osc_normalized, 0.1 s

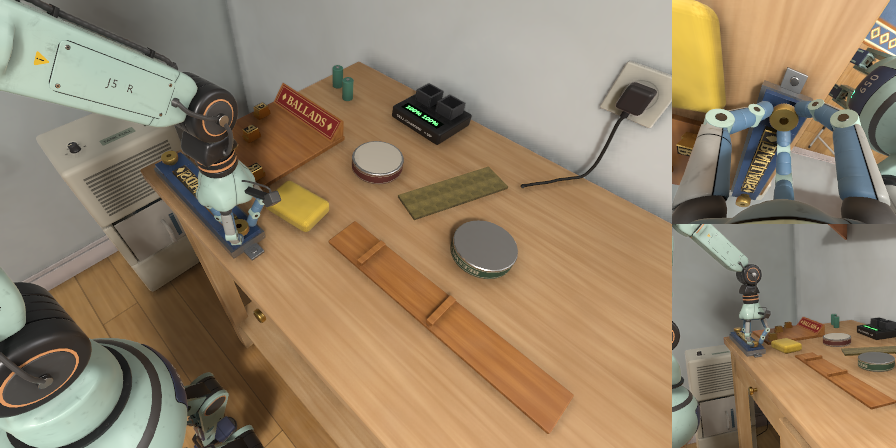R 305 44 1035, 1 0 -100, -99 15 -1, 30, tips 0 -23 146, 20 11 146, -20 11 147. Base. Camera 139 -393 1577, 43 46 -78, 73 -68 0

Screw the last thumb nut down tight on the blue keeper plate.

[-0.004, 0.003, 0.002, 0.001, 0.001, -0.328, 0.78, 0.000, 0.000, 0.000, 0.000, 0.000, 0.000, 0.000, 0.000, 0.000, 0.000, 0.000, 0.000]
